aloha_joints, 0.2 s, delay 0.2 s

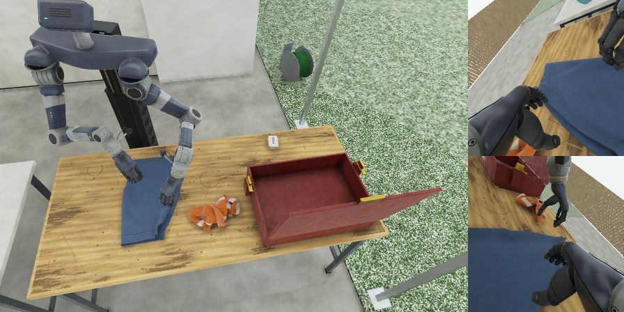R joints -13 31 -61 95 13 -70 28, 320 203 108, -1 10 -100, 60 80 7, 70, tips 15 4 125, 21 90 125, 4 90 125, -13 90 122, -28 91 108. L joints 97 46 -76 94 68 -77 -36, 406 410 109, -7 -2 -100, -91 40 6, 70, tips 15 -4 125, 21 -90 126, 4 -90 125, -13 -90 121, -28 -90 109. Torso joints 613. Base. Camera 1000 769 1262, -60 -7 -80, -16 99 3
[1.685, 0.805, -1.329, 1.642, 1.180, -1.342, -0.635, 0.73, 0.015, -0.004, 0.125, 0.021, -0.090, 0.126, 0.004, -0.090, 0.125, -0.013, -0.090, 0.121, -0.028, -0.090, 0.109, -0.228, 0.543, -1.067, 1.657, 0.227, -1.226, 0.491, 0.73, 0.015, 0.004, 0.125, 0.021, 0.090, 0.125, 0.004, 0.090, 0.125, -0.013, 0.090, 0.122, -0.028, 0.091, 0.108, 0.613, 0.000, 0.000, 0.000]

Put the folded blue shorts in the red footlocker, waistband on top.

[1.856, 0.574, -1.334, 1.829, 0.928, -1.384, -0.471, 0.76, 0.015, -0.003, 0.125, 0.021, -0.090, 0.126, 0.004, -0.090, 0.125, -0.013, -0.091, 0.121, -0.028, -0.092, 0.109, -0.211, 0.535, -1.026, 1.641, 0.149, -1.272, 0.602, 0.76, 0.015, 0.003, 0.125, 0.021, 0.090, 0.125, 0.004, 0.091, 0.125, -0.013, 0.091, 0.122, -0.028, 0.093, 0.108, 0.613, 0.000, 0.000, 0.000]
